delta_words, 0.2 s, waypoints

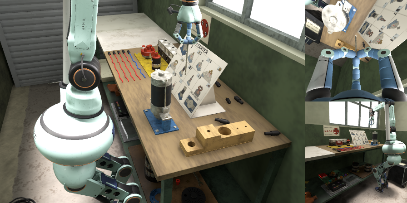R 142 362 974, 3 100 0, 94 -3 35, 4, tips 0 -10 132, 9 5 132, -9 5 133. Base. Camera 1509, 0 55 84, 100 0 0

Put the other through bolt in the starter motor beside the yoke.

R left 56 up 26 away 12 ccw 16 tipleft 1 close 4t500513489i482490483m518490483 B500500500
